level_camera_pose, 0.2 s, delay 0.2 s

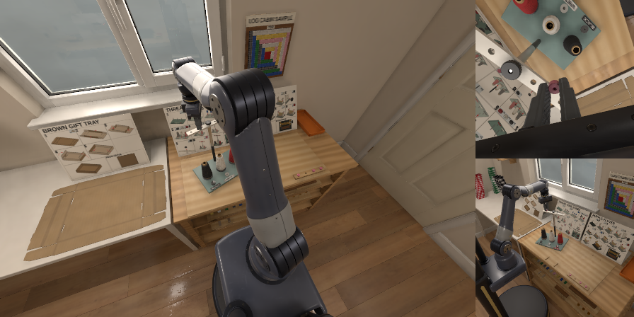R -166 443 540, 0 100 1, 8 1 -100, 14. Base. Camera 1533, 0 78 63, 100 0 0
R459611385500600501508501400014 B500500500

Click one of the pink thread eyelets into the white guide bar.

R447612386500600501512501401007
